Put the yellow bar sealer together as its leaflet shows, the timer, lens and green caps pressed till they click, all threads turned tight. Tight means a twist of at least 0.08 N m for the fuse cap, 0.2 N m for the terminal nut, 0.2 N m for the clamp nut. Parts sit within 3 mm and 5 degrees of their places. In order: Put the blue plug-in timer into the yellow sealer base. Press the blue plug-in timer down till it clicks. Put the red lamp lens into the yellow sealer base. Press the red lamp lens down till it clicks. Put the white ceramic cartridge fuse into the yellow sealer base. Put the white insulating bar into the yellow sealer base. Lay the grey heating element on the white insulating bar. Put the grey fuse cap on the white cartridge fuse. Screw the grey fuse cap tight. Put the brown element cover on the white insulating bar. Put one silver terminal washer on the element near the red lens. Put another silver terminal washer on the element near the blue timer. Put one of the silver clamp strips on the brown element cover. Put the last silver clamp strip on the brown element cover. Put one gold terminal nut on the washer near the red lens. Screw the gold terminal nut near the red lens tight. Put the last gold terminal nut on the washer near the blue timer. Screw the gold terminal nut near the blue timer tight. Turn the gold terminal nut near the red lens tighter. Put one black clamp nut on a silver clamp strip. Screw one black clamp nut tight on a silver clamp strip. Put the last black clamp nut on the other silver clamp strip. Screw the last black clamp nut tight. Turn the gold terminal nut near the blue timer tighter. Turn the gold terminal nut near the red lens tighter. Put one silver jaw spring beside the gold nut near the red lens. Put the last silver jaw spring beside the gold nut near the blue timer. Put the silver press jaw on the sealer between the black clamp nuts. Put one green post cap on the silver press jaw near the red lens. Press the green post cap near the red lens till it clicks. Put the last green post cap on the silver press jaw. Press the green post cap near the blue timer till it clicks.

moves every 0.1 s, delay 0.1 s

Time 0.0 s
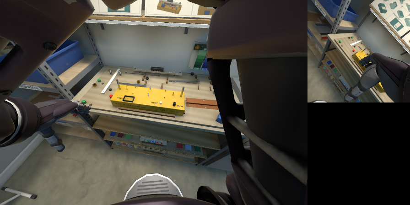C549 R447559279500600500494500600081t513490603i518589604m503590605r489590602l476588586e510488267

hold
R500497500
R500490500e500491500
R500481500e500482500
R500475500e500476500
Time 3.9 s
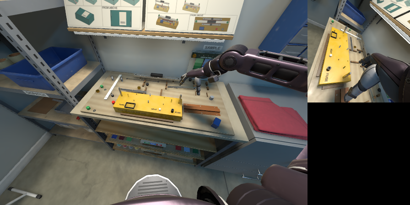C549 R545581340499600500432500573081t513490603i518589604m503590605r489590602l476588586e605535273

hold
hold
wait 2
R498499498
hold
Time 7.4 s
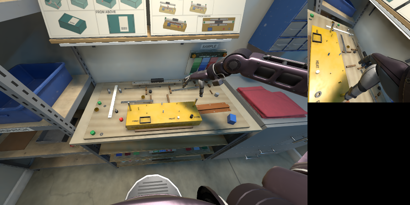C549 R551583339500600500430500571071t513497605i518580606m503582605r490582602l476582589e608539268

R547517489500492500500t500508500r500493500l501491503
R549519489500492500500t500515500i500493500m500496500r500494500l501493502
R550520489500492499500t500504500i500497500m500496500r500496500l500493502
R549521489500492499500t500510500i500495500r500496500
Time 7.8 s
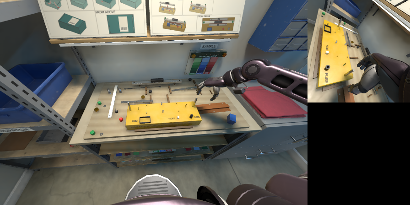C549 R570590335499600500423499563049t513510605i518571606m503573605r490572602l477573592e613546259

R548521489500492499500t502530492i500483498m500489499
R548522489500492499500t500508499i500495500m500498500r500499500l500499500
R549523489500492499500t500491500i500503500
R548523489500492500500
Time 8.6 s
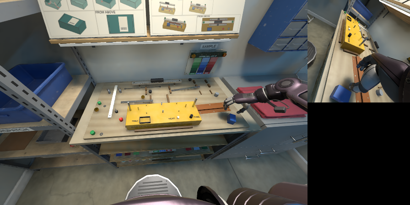C549 R608608326499600500411499546046t513510604i518568605m503569605r490569602l477570592e614552255

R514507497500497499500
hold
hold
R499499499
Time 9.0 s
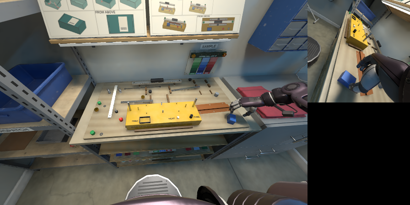C549 R613611325500600500410500543046t513510604i518568605m503569605r490569602l477570592e614552257

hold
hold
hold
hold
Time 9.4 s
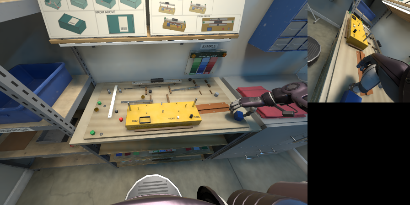C549 R613611325500600500410500543046t513510604i518568605m503569605r490569602l477570592e614552257

hold
R499495500
R499491500
R499491499
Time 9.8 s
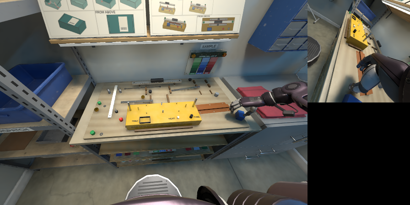C549 R613609325500600500410500543046t513510604i518568605m503569605r490569602l477570592e614552256

hold
hold
hold
B499499500
B492494501
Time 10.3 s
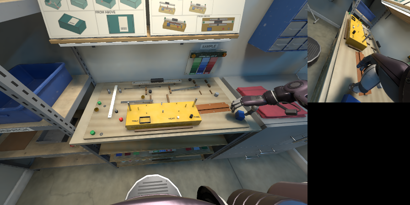C549 R613608324500600500410500543046t513510604i518568605m503569605r490569602l477570592e614552256

B480487501
B470481502
B468480502
B477485501
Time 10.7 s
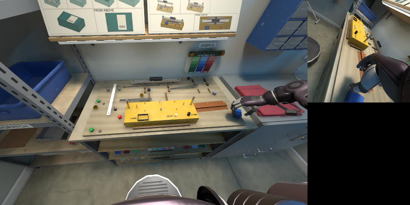C549 R614608324500600500410500543046t513510604i518568605m503569605r490569602l477570592e615552254

hold
R494500506
hold
hold
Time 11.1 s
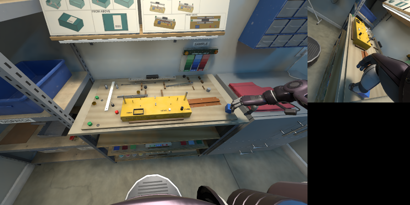C549 R613608325500600500410500543046t513510604i518568605m503569605r490569602l477570592e614551256

hold
hold
hold
hold
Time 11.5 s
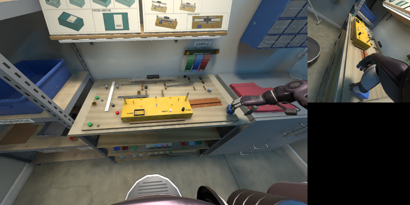C549 R613608325500600500410500543046t513510604i518568605m503569605r490569602l477570592e614552256

hold
hold
R499495499
R499491499
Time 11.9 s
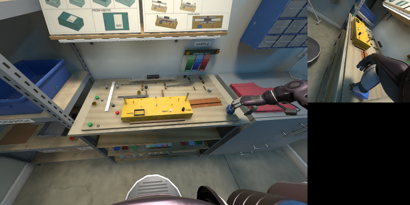C549 R613608325500600500410500543046t513510604i518568605m503569605r490569602l477570592e614551256

R499491500
hold
hold
hold
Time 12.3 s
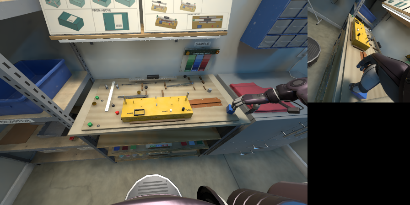C549 R613606325500600500410500543046t513510604i518568605m503569605r490569602l477570592e614551256

B504503500
B513511500
B524520499
B531524499
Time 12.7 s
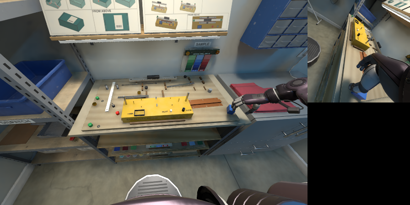C548 R613606325500600500410500543046t513510604i518568605m503569605r490569602l477570592e611551259

B528521500
B517513500
hold
hold
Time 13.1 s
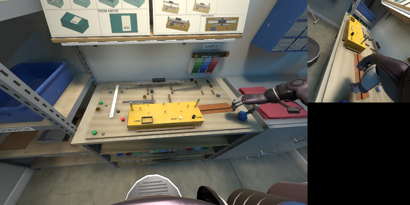C549 R614606324501600499410501543046t513510604i518568605m503569605r490569602l477570592e616551254

hold
hold
hold
hold
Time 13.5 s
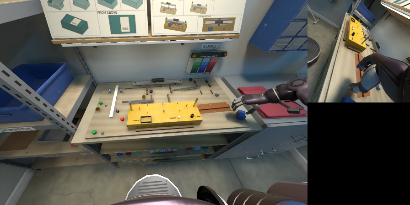C549 R613606325500600500410500543046t513510604i518568605m503569605r490569602l477570592e614551256

hold
hold
hold
hold
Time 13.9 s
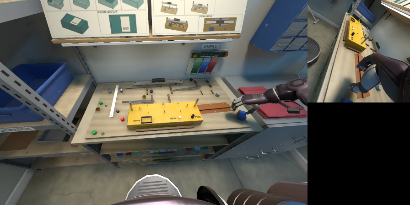C549 R613606325500600500410500543046t513510604i518568605m503569605r490569602l477570592e614551256

R496494501
R494490502500499500500
R494492502
R496496501
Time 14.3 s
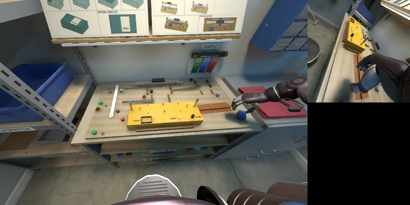C549 R612603325500600500409500542046t513510604i518568605m503569605r490569602l477570592e614551256

hold
hold
hold
B500496500
B500486501
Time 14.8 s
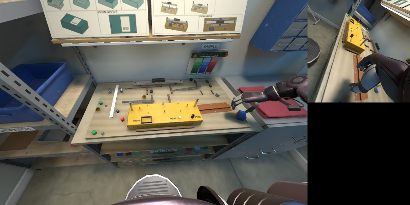C549 R612603325500600500409500542046t513510604i518568605m503569605r490569602l477570592e614551256

B500472501
B500462502
B500458502
B500462502
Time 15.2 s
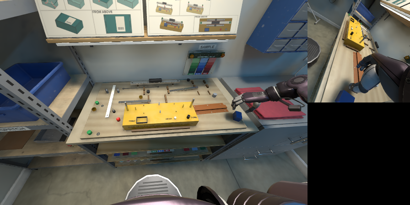C549 R612603325500600500409500542046t513510604i518568605m503569605r490569602l477570592e616551256

B500472501
hold
hold
hold
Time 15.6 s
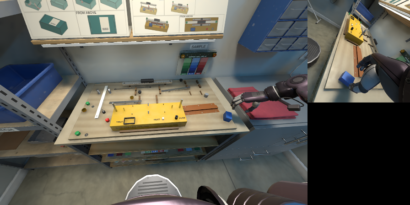C549 R611603325500600500409500542046t513510604i518568605m503569605r490569602l477570592e612551256

hold
hold
hold
hold
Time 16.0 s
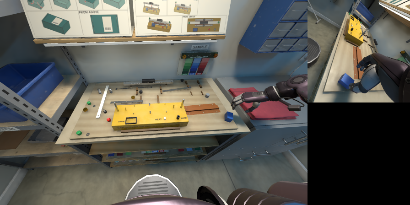C549 R612603325500600500409500542046t513510604i518568605m503569605r490569602l477570592e614551256

hold
R494506501
R490514504500499500500
R488519505500498500500
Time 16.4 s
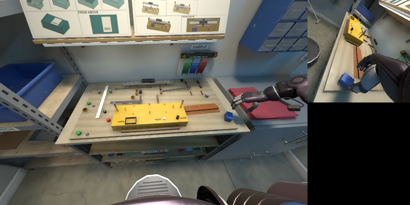C549 R611605326500600500409500542046t513510604i518568605m503569605r490569602l477570592e614551257

R488517505500498500500
R491511503
hold
hold
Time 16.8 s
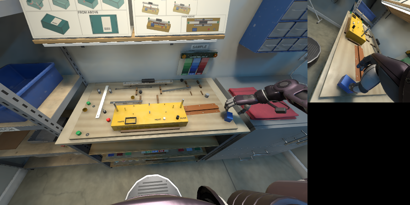C549 R607610328500600500408500540046t513510604i518568605m503569605r490569602l477570592e613552259

hold
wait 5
R501507500
R504515501500501500500
R506523501
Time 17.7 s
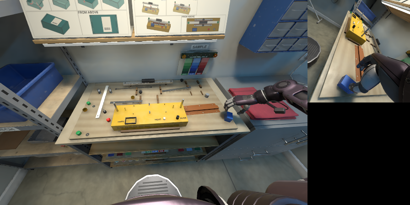C549 R608612328500600500409500540046t513510604i518568605m503569605r490569602l477570592e613553260

R505524501500501500500
R503520501
R500515500
R499510499501500499500
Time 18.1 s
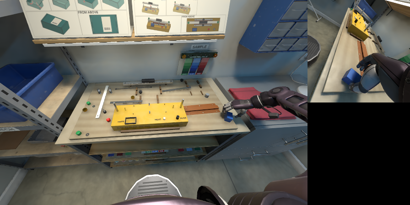C549 R610621328500600500409500542046t513510604i518568605m503569605r490569602l477570592e611555263

R499507499
hold
hold
hold
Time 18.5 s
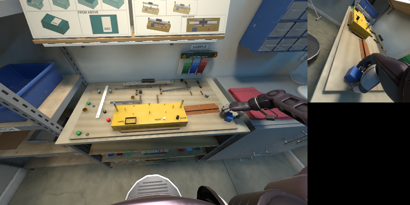C549 R610623328500600501409500542046t513510604i518568605m503569605r490569602l477570592e611556263

R498499499499500500500t500506500i500495500m500495500r500495500l500496500
hold
Ri500495500m500495500r500495500l500496500
Rt500504500i500495500m500495500r500495500l500496500
Rt500503500i500495500m500495500r500495500l500496500
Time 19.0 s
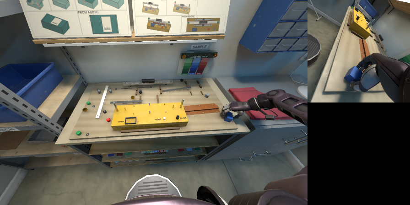C549 R610623328500600500409500542036t513515604i518563605m503564605r490564602l477566592e611556263

Rt500503500i500495500m500495500r500495500l500496500
Rt500503500i500495500m500495500r500495500l500496500
Rt500504500i500495500m500495500r500495500l500495500
Rt500499500i500499500m500495500r500495500l500495500
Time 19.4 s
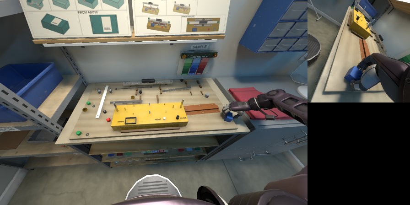C549 R610623328500600500409500542028t513518604i518558606m503558605r490558602l476561592e611556263

Rt500504499i500498499m500500499r500495500l500494500
R499500500500501500500t500509498i500497499m500500499r500499500
Ri500496499r500499500
Rm500498499l501498500
